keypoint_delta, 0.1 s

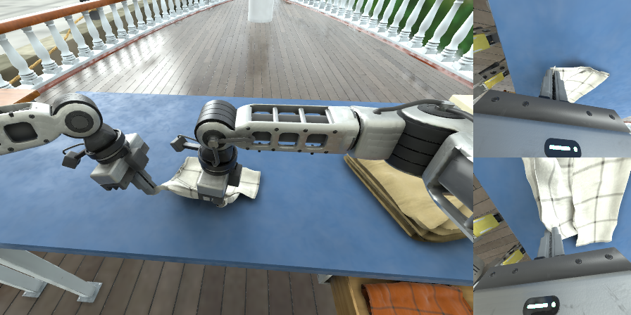R -42 394 263, -6 100 4, 20 -2 98, 2. L -203 385 284, 27 96 1, 11 -5 99, 3. Base. Head 2 45. Camera 1267, 0 71 71, 100 0 0

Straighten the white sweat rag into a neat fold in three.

R513470509493499513489498505 L511472500485503515486505506 B500500500
